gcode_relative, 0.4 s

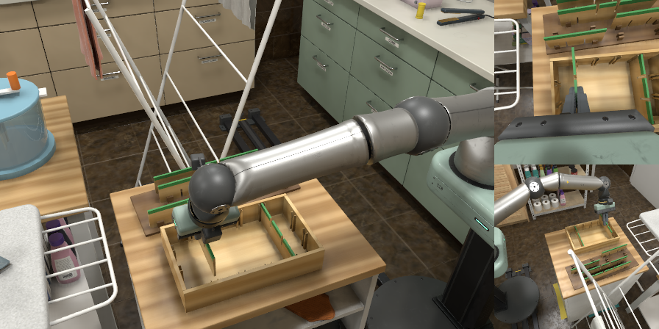R 750 -22 109, 0 -47 -88, -100 1 0, 3. Camera 916 617 787, -30 -73 -61, -93 38 0

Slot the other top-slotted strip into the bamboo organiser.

G91 G1 X0.5 Y0.4 Z-13.2 A0.0 B0.0 C0.0 S0.0
